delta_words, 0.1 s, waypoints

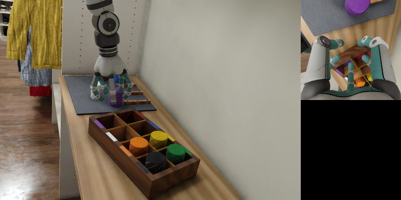R -70 391 844, 18 98 8, 72 -8 -69, 67, tips 0 -41 146, 40 -13 147, 25 34 146, -24 33 146, -39 -13 147. Base. Camera 503, 7 42 91, 99 -16 0

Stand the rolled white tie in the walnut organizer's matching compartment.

R left 39 down 1 away 80 tipnear 3 tipleft 2t500500500i500500500m500500500r500500500l500500500 B500500500
